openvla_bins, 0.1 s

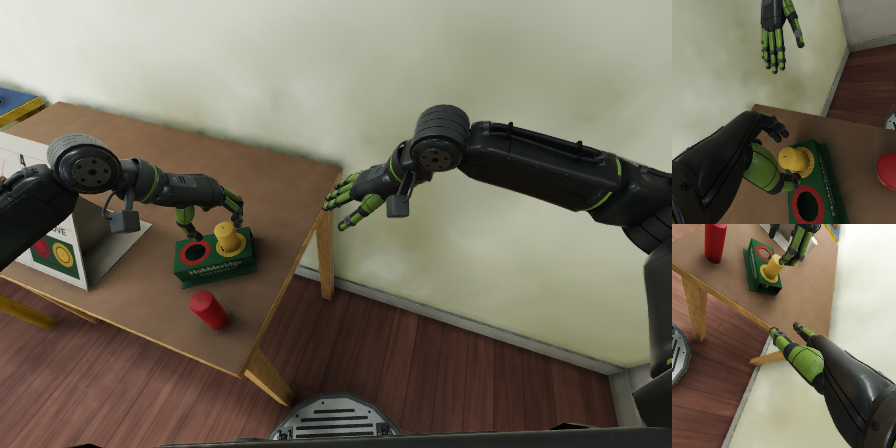R 78 -7 555, 22 60 77, -86 -26 44, 48, tips 69 88 87, 34 145 95, 6 155 100, -23 148 93, -49 123 83. L -230 6 552, -1 60 80, -85 42 -33, 58, tips 15 -10 125, 24 -83 125, 6 -84 126, -10 -40 66, -22 -39 59. Base. Camera 573, 0 -62 -79

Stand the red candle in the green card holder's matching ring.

128 128 128 128 128 128 126 128 128 128 128 128 128 128 128 128 128 128 128 128 128 128 128 139 118 127 136 138 156 128 128 128 128 128 128 128 128 128 128 128 128 128 128 128 128 128 128
